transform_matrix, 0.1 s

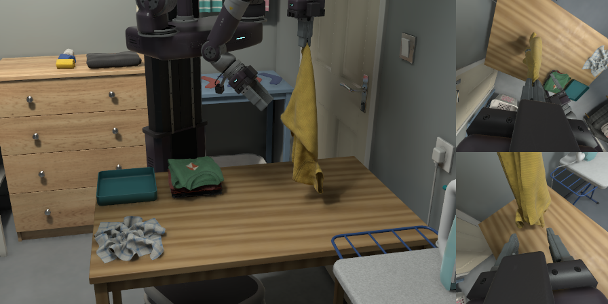R 354 -6 311, 64 38 -67, 51 -86 0, 60. L 451 51 500, 0 0 -100, -25 -97 0, 3. Base. Camera 1474 -1100 792, -71 60 -38, 65 76 -1
right matrix: 0.580 0.509 0.636 0.354 0.342 -0.861 0.378 -0.006 0.740 -0.001 -0.673 0.311; gripper: 0.060
left matrix: 0.968 -0.251 -0.003 0.451 -0.252 -0.968 -0.002 0.051 -0.003 0.003 -1.000 0.500; gripper: 0.003
base: 0.000 0.000 0.000

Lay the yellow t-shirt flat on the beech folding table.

right matrix: 0.580 0.509 0.636 0.362 0.342 -0.861 0.377 -0.001 0.740 -0.001 -0.673 0.305; gripper: 0.044
left matrix: 0.968 -0.252 -0.003 0.451 -0.252 -0.968 -0.001 0.051 -0.002 0.001 -1.000 0.500; gripper: 0.006
